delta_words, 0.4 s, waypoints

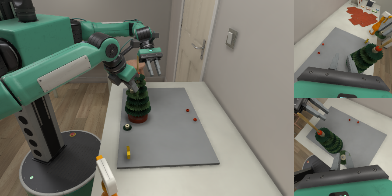R -45 347 603, 36 85 38, 74 -1 -68, 17. L 48 375 788, 28 65 -71, -93 0 -37, 27. Base. Camera 591, 1 55 84, 100 -2 0

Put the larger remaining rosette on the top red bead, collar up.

R right 10 up 119 away 70 cw 8 close 1 L right 100 down 88 away 19 ccw 6 B500500500
